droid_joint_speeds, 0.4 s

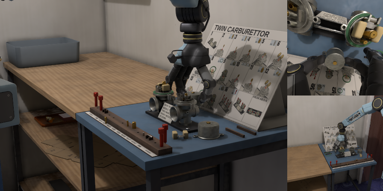R joints 4 56 21 78 -23 50 -67, 851 118 856, 0 -1 -100, 0 100 -1, 52, tips 0 -40 165, 30 95 176, 0 36 164, -30 96 176. Torso joints 510. Base. Camera -172 -953 1232, 59 77 -24, 79 -62 -3

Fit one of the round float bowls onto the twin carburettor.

[0.03, -0.22, 0.06, 0.11, 0.06, 0.11, -0.02, 0.76, 0.000, 0.000, 0.000, 0.000, 0.000, 0.000, 0.000, 0.000, 0.000, 0.000, 0.000, 0.000, 0.000, 0.000, 0.000, 0.000]
